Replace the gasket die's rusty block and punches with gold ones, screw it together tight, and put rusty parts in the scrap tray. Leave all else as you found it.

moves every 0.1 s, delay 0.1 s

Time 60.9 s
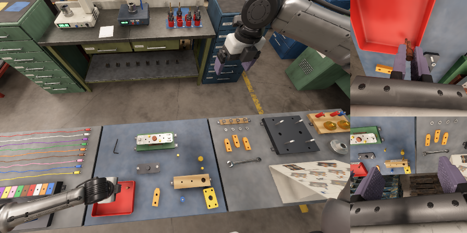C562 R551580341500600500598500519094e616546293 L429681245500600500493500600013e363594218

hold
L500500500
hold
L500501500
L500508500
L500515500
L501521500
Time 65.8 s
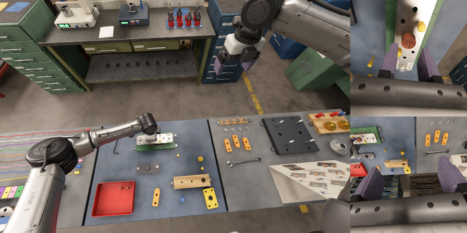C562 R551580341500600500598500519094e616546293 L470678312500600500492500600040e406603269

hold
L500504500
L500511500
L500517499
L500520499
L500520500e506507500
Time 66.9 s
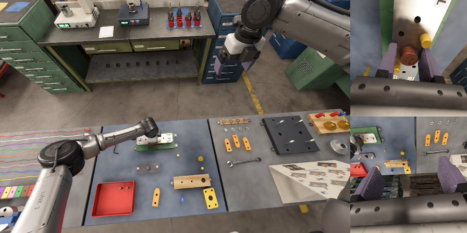C562 R551580341500600500598500519094e616546293 L470689312500600500491500600040e409608269

L500500500500500500460
hold
hold
hold
hold
hold
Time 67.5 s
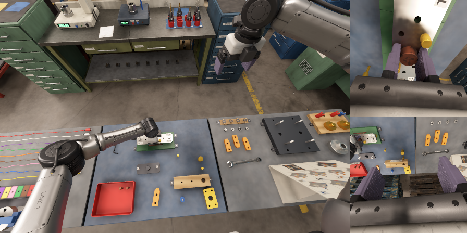C562 R551580341500600500598500519094e616546293 L470689312500600500492500600029e409608269

L500498500
L500489500
L500479500
L499471499
L497469494
L492475478
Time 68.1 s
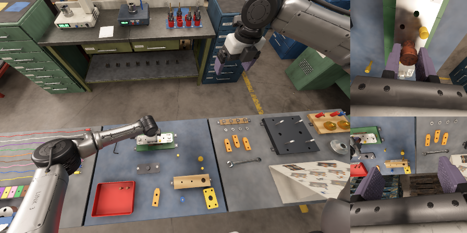C562 R551580341500600500598500519094e616546293 L469682312500600500492500600028e407605269

L486484463
L482494452e467495479
L481499448500501500500e468497476
L481501447e469499473
L480501446e471500471
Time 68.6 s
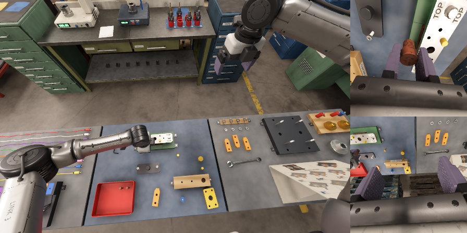C562 R551580341500600500598500519094e616546293 L463674293500600500492500600028e392601261

L480501447
L480501447
L481501447
L481501446
L481501447
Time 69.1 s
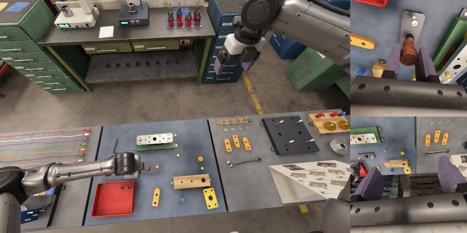C562 R551580341500600500598500519094e616546293 L452675265500600500492500600028e378602244

L480501447
L480500447499501500500e480495462
L481501448e482494462
L483508453e486497463
L486515460500500500500e491501468
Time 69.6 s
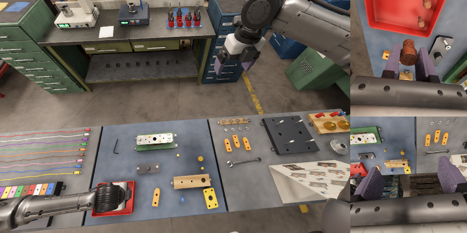C562 R551580341500600500598500519094e616546293 L442675237500600500493500600028e367600224

L491519475e497504482
L496519489
L499512499
hold
hold
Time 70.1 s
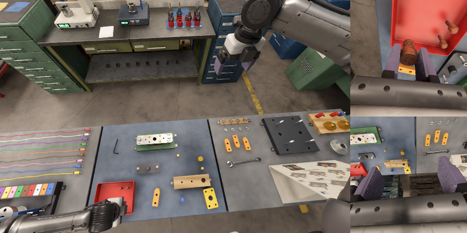C562 R551580341500600500598500519094e616546293 L438684226500600500493500600028e365602215

hold
L500507500
L500515500
L500521500
L500522500
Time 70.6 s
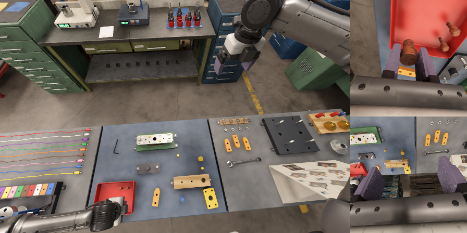C562 R551580341500600500598500519094e616546293 L438687226500600500493500600028e366604216

L500520500
L500515500
L500511500
L500507500
L500504500
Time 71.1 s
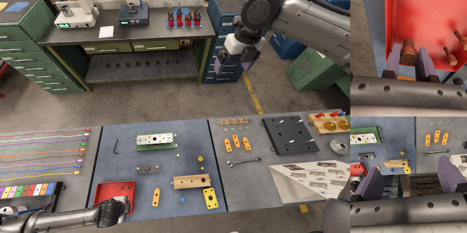C562 R551580341500600500598500519094e616546293 L438696226500600500493500600028e368608217

hold
hold
R500500500500500500479 L500500500500500500510
L500500500500500500509
hold
hold
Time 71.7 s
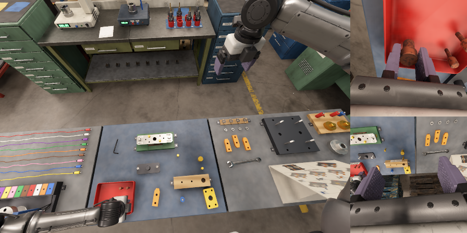C562 R551580341500600500598500519094e616546293 L438697226500600500493500600031e369609217

hold
hold
hold
hold
R499501500 L500499500
R494508498500497500500 L500490500
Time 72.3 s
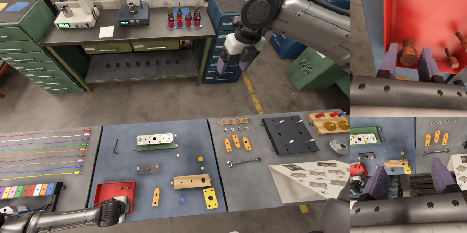C562 R551580341500600500598500519073e616546293 L438697226500600500493500600037e369609217

R486517495500493500500 L499480501
R477527491500488500500 L495473507
R471535489500485500500 L492470515
R468539489500483500500 L486473528e490474505
R467541488500483500500 L481478539
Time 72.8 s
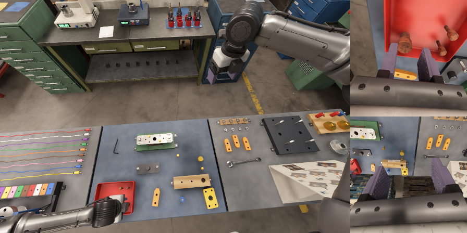C562 R542590338500600500594500534073e612550297 L437687229500600500493500600037e365603216

R466541488500483500500e480515513 L478481546
R467541488500483500500e478516513 L478482546
R466541488500482500500e476518513 L478482547
R466542488500482501500e475518512 L478483546
R466541488500483501500 L478483543
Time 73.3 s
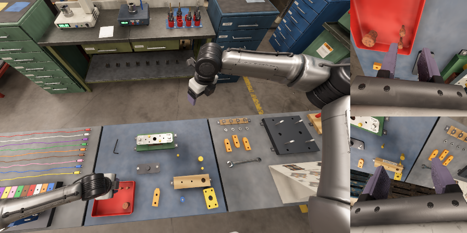C562 R525612332501600500579499562073e601559304 L426677251500600500493500600037e362590220

R467541488500483500500 L481485539
R466541488500482500500 L485488531
R466541488500482500500 L490492521
R467541487500483500500 L495496510
R467541487500483500500
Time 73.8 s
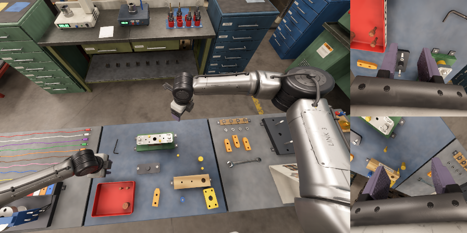C562 R507634325500600500555500583073e585570309 L417669269500600500493500600037e362584223

R466541488500483501500e463521503 L500500500
R466541488500483501500e462521501
R466541488500482500500e463524498
R467541488500482500500
R466541488501483500500
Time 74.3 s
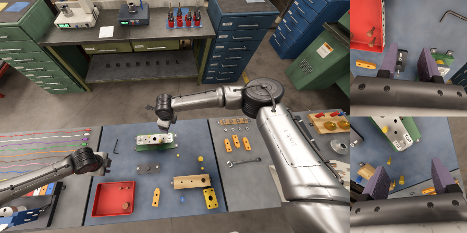C562 R489655319500600500526500596073e566583310 L417669270500600500493500600037e362584223

R467541488501483500500
R468540488500484501500
R472539490500485501500
R481536493500490500500e473521487
R490533496501495500500e481518489
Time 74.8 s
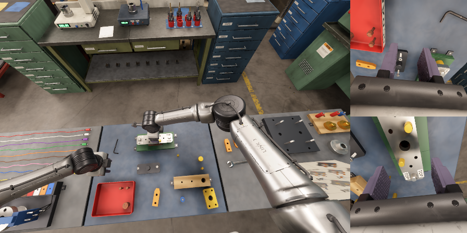C562 R472677313500600500497500600073e547597304 L417669270500600500493500600037e362584223

R496529499501498500500e489516490
R500528500e492518490
R500523500e494514492
R500519500e495511493
R500511500
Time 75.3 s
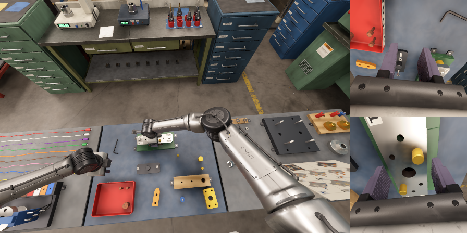C562 R470692312500600500491500600073e540606299 L417669270500600500493500600037e362584224

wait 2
R500500500
R500500500500500500460 L500500500500500500536
R500500500500500500460
R500500500500500500460
hold
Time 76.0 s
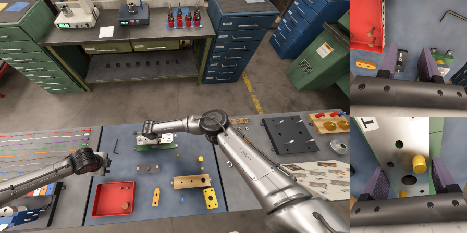C562 R470695312500600500492500600073e539608298 L417669270500600500493500600037e362584223

R500500500500500500460
R500500500500500500460
R500500500500500500490
R500500500500500500490
R500499500500500500490
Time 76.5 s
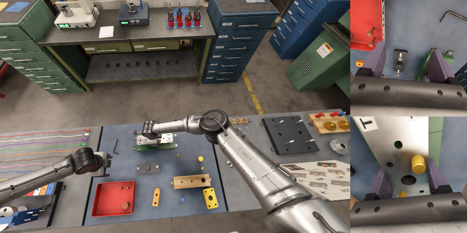C562 R470695312500600500492500600058e539608298 L417669270500600500493500600073e362584223

R500492500
R500484500
R500476500
R500473500
R502467501
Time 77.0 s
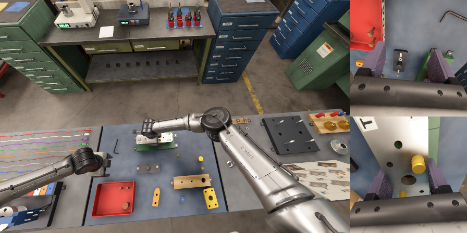C562 R470690312501600500492500600058e540606299 L417669270500600500493500600073e362584223

R506466501 L502501501
R520471505e523480514 L508502506
R534478510e535482514 L515504514
R547484512e545485512 L526506522
R554488513e550486509 L535508528500499500500
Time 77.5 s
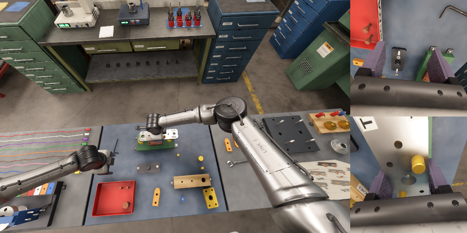C562 R480679313500600500492500600058e550598305 L421670273500600500493500600073e363585227

R555491512e551487506 L539509531
R555490513e550487503 L539510532
R554490512e548487500 L539509532
R555491512e547486497 L540509532
R555491512e547487494 L541509533
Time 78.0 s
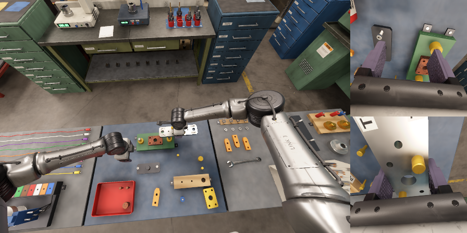C562 R508676319500600500491500600058e577592307 L441675289500600500492500600073e377593248

R555491512e546488491 L540509533
R555491512e544488489 L540509533
R555491511e542488487 L539510532
R555491511e540489485 L537511530
R555491511e539488483 L532513526
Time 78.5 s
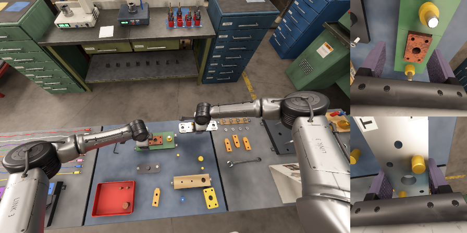C562 R537674324500600500491500600058e601586302 L462680306500600499492501600073e397599265

R555491512e538488481 L521514518501499500500
R555491512e534489481 L511514509
R555492511e532489480 L504509503
R555492511e530491479 L501504502
R555491512e527493479 L500500502
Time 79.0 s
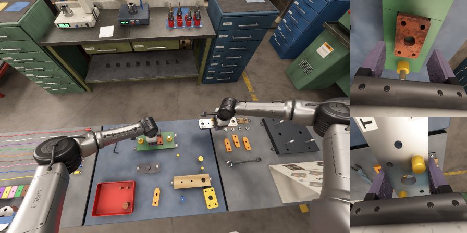C562 R566672330500600500491500600058e620581292 L470686312500600500491500600073e409604271

R555490512e524493480
R553491511e521493482
R548492510e517493485
R537492508
R526492507
